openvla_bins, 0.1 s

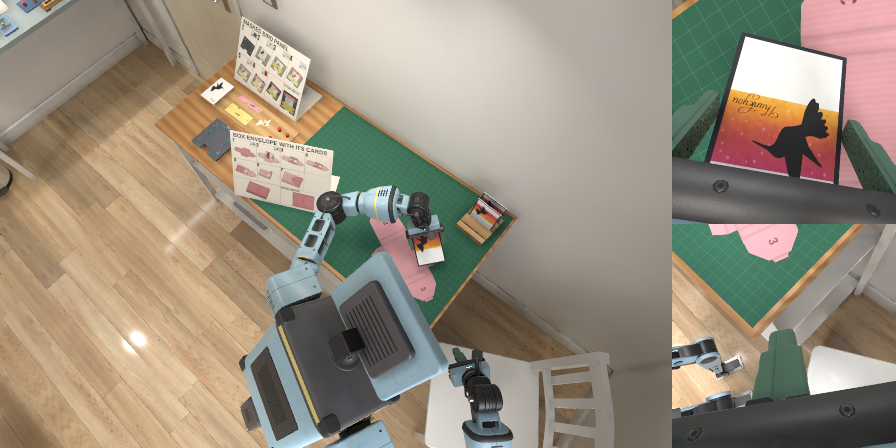R 383 408 1326, -10 -30 95, 97 -23 3, 0. L 342 72 1565, 30 65 70, -95 22 20, 104. Base. Camera 2399, -6 -40 -91

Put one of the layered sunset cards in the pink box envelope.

128 128 128 128 128 128 0 119 132 132 116 124 123 233 128 128 128
